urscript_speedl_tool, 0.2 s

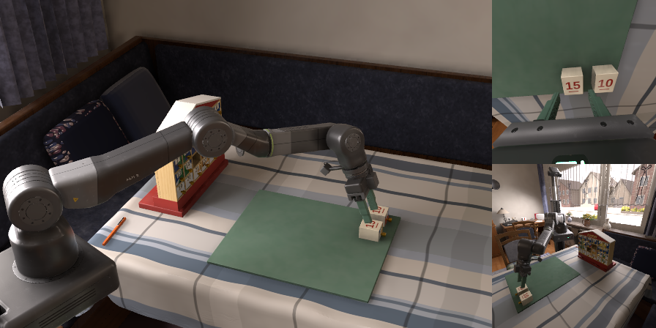R 288 1047 1450, 31 94 -13, 39 0 92, 55. Base. Camera 1134, -2 52 85, 100 5 0

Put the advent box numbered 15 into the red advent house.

speedl(in_tool([0.007, -0.002, 0.026, 0.00, 0.00, 0.00]), a=5)
rq_move(129)
set_base([0.000, 0.000, 0.00])
